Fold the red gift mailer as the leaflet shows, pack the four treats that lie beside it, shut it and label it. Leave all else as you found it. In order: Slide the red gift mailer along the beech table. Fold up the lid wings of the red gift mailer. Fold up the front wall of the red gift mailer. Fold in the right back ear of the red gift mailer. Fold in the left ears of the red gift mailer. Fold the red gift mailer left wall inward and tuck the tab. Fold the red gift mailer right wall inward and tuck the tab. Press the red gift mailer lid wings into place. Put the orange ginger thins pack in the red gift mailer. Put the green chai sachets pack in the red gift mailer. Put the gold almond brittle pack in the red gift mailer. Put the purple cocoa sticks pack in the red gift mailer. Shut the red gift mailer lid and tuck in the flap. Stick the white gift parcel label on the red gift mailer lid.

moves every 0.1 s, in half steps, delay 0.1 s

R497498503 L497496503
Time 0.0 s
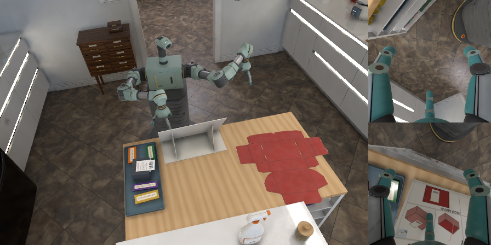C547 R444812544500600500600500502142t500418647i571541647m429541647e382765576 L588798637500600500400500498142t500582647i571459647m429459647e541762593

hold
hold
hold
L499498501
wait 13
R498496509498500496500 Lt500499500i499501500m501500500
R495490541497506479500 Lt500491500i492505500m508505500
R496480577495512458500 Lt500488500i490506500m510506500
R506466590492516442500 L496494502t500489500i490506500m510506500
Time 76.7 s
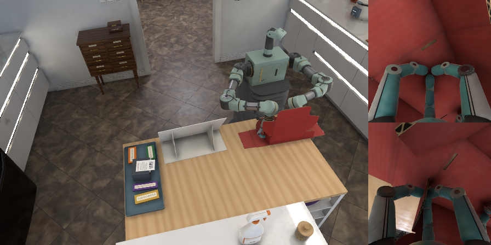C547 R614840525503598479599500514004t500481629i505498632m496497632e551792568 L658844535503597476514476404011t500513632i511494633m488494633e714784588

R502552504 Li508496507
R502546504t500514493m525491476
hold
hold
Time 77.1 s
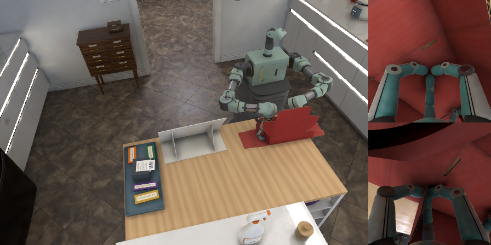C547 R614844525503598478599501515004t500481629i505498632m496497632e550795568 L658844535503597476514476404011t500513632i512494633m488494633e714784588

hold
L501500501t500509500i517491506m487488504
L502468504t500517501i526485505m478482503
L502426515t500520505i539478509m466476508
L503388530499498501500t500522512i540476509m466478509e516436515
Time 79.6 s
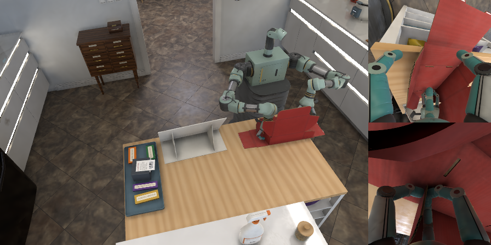C547 R614844525503598479599500515004t500480629i505497632m496497632e550796568 L679830559478592468580498441120t500568647i559466646m441466647e752794608

L500500500
hold
hold
hold
L499498499
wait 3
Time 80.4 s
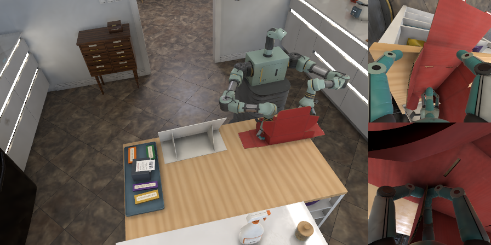C547 R614844525503598479599500515004t500480629i505497632m496497632e550796568 L679831559478592468580498441120t500568647i559466646m441466647e752794608

L503494479504504504500
L503488457509510505500
L497480436513520506500
L486476431515526508500
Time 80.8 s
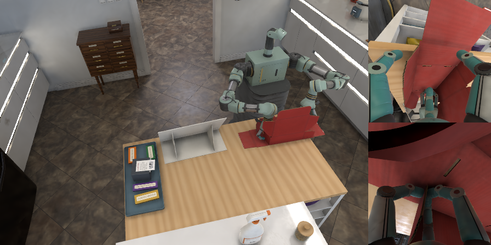C547 R614844525503598479599500515004t500480629i505497632m496497632e550796568 L679830555476593472579502438120t500568647i559466646m441466647e751794607

L472476432513532509500
L459476437509536511500
L447478445505538512500
L438480453504536514500
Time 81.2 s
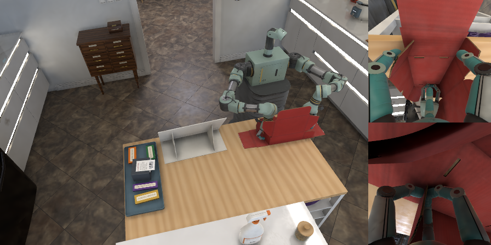C547 R614844525503598479599500515004t500480629i505497632m496497632e550796568 L674826544467593484565511425122t500568647i561466646m441466647e743791601

L433484465500534516500i497499501
L439488475498530514500i496499501
L478496491498518509500
L520502504503504500500i496499501
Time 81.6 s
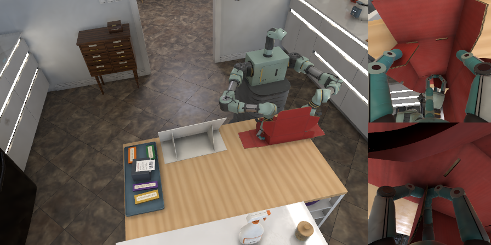C547 R614844525503598479599500515004t500481629i505497632m496497632e550796568 L664823539457590492548516414120t500567647i560466647m441466647e733790595

L552512519507492493500
L563518529508488488500t500501500
L577524528502498486500i498500500
L592524517496512486500i500501500
